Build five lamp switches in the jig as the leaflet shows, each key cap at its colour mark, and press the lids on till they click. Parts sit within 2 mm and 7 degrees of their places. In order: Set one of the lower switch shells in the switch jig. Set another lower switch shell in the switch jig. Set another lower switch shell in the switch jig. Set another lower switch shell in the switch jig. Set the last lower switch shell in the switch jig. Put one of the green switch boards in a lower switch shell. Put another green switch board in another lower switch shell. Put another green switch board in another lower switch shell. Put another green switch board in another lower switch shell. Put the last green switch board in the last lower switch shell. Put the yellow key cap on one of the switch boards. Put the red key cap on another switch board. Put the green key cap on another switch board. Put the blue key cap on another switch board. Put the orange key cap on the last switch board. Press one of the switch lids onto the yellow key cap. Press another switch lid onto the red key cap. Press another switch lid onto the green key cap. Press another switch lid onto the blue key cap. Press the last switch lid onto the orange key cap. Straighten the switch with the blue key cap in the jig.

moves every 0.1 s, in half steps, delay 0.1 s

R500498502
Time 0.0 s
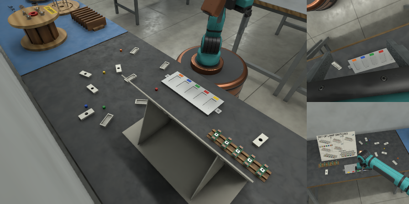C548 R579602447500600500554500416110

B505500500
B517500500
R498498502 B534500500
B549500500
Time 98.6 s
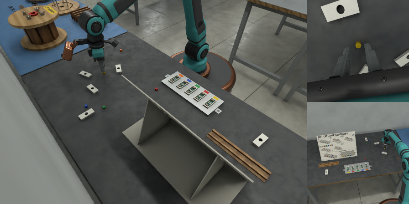C548 R435654444500600500520500402028

R502522502
R502516502
hold
hold
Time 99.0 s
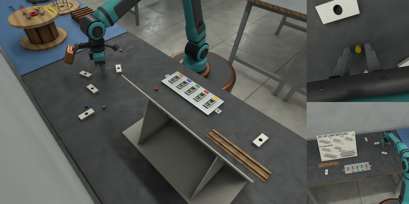C548 R435659444500600500520500402028

hold
R500498502500500500480
hold
hold
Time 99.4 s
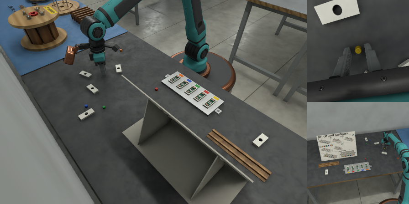C548 R435659444500600500520500402020

hold
hold
hold
R502484500
R504468499
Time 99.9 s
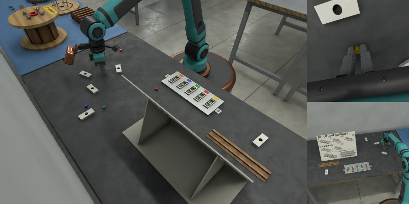C548 R435659444500600500520500402011

R511442496
R527424491
R559420480
R592424468
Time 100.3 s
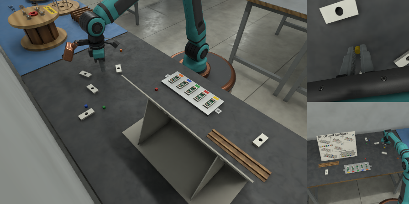C548 R437652444500600500520500402011

R621446457
R634464451
R639482448
R641490447
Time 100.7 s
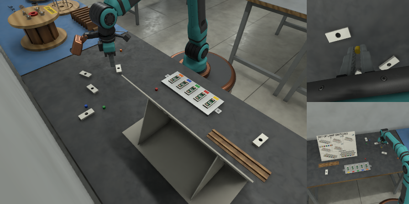C548 R453642438499600500520500402011

R641496446
R643498445500496498500
R641498446500488498500
R643498445500480498500
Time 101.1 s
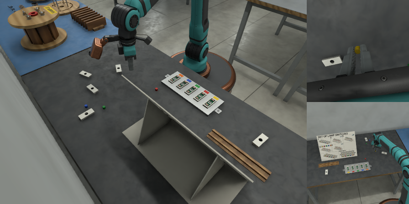C548 R478642428499600500521500402011

R641498444500476498500
R641498444498474498500
R640498442498474498500
R640498442498474498500
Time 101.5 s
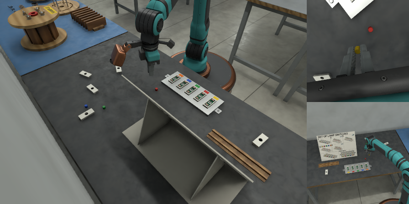C548 R498642419500600501532501405011

R640498440500474498500
R638498438500474498500
R637498436500474498500
R637498436500474498500
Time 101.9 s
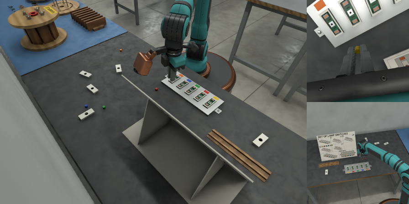C548 R521642410500600500545501411011

R637500434500474498500
R633504433500474498500
R622514432498476498500
R605524439498478498500
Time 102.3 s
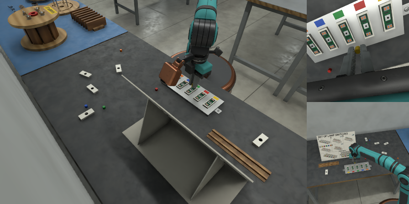C548 R543642399500600501558501418011

R577536454498484498500
R552544469500490500500
R526540483
R511530494500498500500
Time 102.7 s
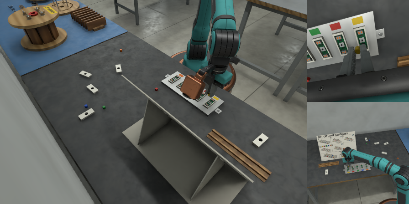C548 R557647390500600500566500425011

R502516500
R500506502
hold
hold
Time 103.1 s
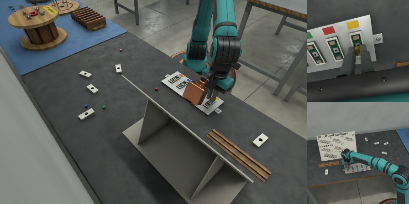C548 R558651389500600500566500425011

hold
R500504502
R500510502
R500514500
R500512502
